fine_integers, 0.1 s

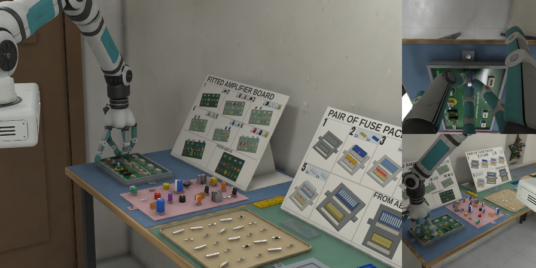R 398 538 35, 0 0 -100, 82 -57 0, 6, tips 0 -10 146, 94 -30 144, 7 10 145, -7 9 146, -94 -30 144. Base. Camera 214 -1444 650, 21 94 -27, 98 -22 0
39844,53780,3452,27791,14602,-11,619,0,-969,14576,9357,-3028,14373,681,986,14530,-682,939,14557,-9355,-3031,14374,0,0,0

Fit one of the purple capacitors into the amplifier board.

39817,53752,3179,27782,14595,-57,0,0,-168,14076,9346,-3028,14380,180,337,14080,-133,290,14058,-9345,-3031,14380,-10,11,1
